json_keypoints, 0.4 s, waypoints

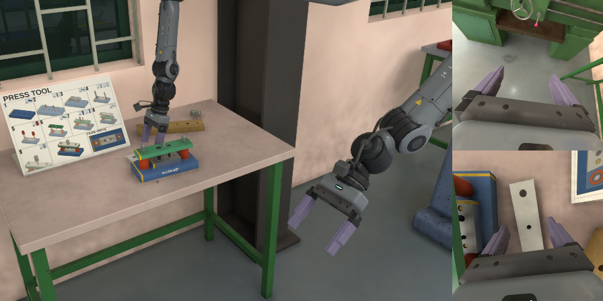R 259 -504 43, 34 -4 -94, -11 -99 0, 77. L 528 378 260, 73 -13 -67, -18 -98 0, 94. Base. Camera 1185 748 854, -64 -60 -48, -69 73 1
{"right": {"points": [218.8, -499.7, 156.4, 264.7, -455.7, 43.6, 253.8, -552.4, 43.4]}, "left": {"points": [440.3, 393.0, 340.2, 518.0, 321.5, 259.7, 537.9, 433.7, 259.9]}, "base": [0.0, 0.0, 0.000]}

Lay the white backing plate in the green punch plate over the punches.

{"right": {"points": [219.1, -500.1, 131.7, 265.0, -456.2, 18.8, 254.0, -552.9, 18.7]}, "left": {"points": [440.2, 393.1, 340.2, 517.9, 321.5, 259.6, 537.9, 433.8, 259.8]}}
